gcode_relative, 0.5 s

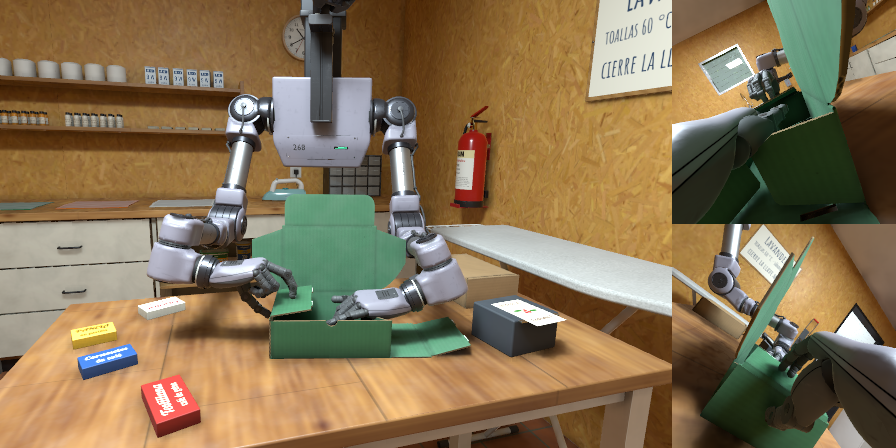R 514 -61 80, -3 64 -77, -4 77 64, 52, tips 15 14 125, 24 81 125, 5 81 125, -11 40 66, -27 38 60. L 503 86 10, -7 -48 -87, -20 86 -46, 0, tips 55 -100 81, 23 -78 125, 5 -66 126, -13 -68 121, -44 -122 86. Base. Camera 1299 66 380, -98 -2 -17, -2 100 2

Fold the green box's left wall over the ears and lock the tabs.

T1 G91 G1 X-1.0 Y11.6 Z-12.0 A-16.6 B-1.0 C0.7 S49.9
T1 M100 (index) 0.4 -1.9 0.3
T1 M100 (middle) 0.0 -1.0 0.0
